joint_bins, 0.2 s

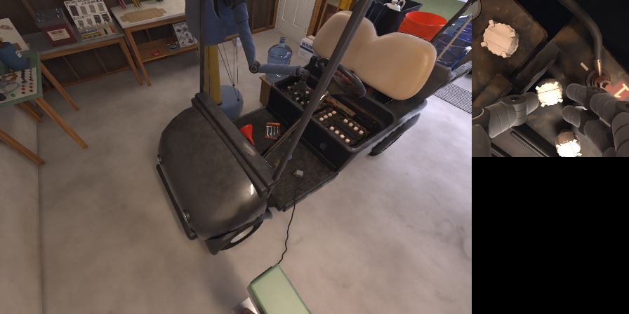R joints 7 19 41 79 51 -102 133, 468 -827 530, 0 0 -100, -67 74 0, 31, tips 0 -26 175, 15 29 178, -15 26 177. Torso joints 671. Base. Camera -934 -1978 1822, 29 51 -81, 87 -50 0

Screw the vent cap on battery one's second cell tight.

127 125 132 131 112 129 103 72 128 127 128 128 128 128 128 129 128 128 128 128 128
